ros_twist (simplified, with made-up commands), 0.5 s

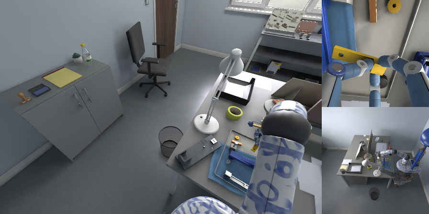R 626 -68 82, 0 -1 -100, 91 -42 0, 13, tips 0 -12 144, 15 6 146, -15 7 144. Base. Head 31 46. Camera 10 193 763, 59 36 -72, 52 -85 0

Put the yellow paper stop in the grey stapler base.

twist: {linear: {x: -0.057, y: 0.131, z: 0.076}, angular: {x: 0.05, y: -0.01, z: 0.73}}
gripper: {position: 0.000}
thumb: {thumb_x: 0.000, thumb_y: -0.003, thumb_z: 0.002}
index: {index_x: -0.002, index_y: 0.002, index_z: 0.000}
middle: {middle_x: 0.002, middle_y: -0.001, middle_z: -0.003}
cmd_vel: {linear: {x: 0.000, y: 0.000}, angular: {z: 0.000}}
head: {pan: 0.00, tilt: 0.00}
